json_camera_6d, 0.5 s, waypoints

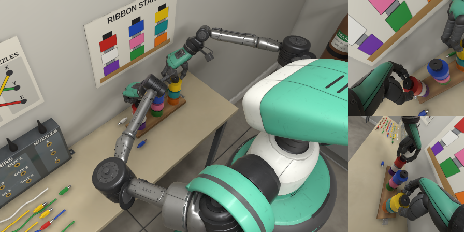R 7 -156 1270, -7 60 80, -93 25 -26, 40, tips 15 19 124, 24 74 126, 6 75 125, -10 41 63, -21 39 58. L -135 -49 1177, -6 60 80, 70 59 -39, 39, tips 15 -20 124, 23 -74 125, 6 -74 125, -10 -40 65, -21 -39 59. Base. Camera 1081, 7 -60 -80
{"right": {"position": [0.007, -0.156, 1.270], "rotation": [0.359, 0.761, -0.541, -0.931, 0.251, -0.264], "gripper": 0.040, "thumb": [0.015, 0.019, 0.124], "index": [0.024, 0.074, 0.126], "middle": [0.006, 0.075, 0.125], "ring": [-0.010, 0.041, 0.063], "little": [-0.021, 0.039, 0.058]}, "left": {"position": [-0.135, -0.049, 1.177], "rotation": [0.710, -0.536, 0.457, 0.702, 0.593, -0.394], "gripper": 0.039, "thumb": [0.015, -0.020, 0.124], "index": [0.023, -0.074, 0.125], "middle": [0.006, -0.074, 0.125], "ring": [-0.010, -0.040, 0.065], "little": [-0.021, -0.039, 0.059]}, "base": [0.000, 0.000, 0.000]}

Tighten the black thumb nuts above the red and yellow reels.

{"right": {"position": [0.005, -0.157, 1.270], "rotation": [0.941, 0.301, -0.153, -0.332, 0.739, -0.586], "gripper": 0.027, "thumb": [0.015, 0.026, 0.124], "index": [0.024, 0.067, 0.126], "middle": [0.006, 0.068, 0.125], "ring": [-0.010, 0.040, 0.066], "little": [-0.021, 0.040, 0.059]}, "left": {"position": [-0.135, -0.049, 1.178], "rotation": [-0.069, -0.796, 0.601, 0.995, -0.015, 0.094], "gripper": 0.025, "thumb": [0.015, -0.027, 0.124], "index": [0.023, -0.067, 0.125], "middle": [0.006, -0.066, 0.125], "ring": [-0.010, -0.040, 0.066], "little": [-0.021, -0.039, 0.059]}, "base": [0.000, 0.000, 0.000]}
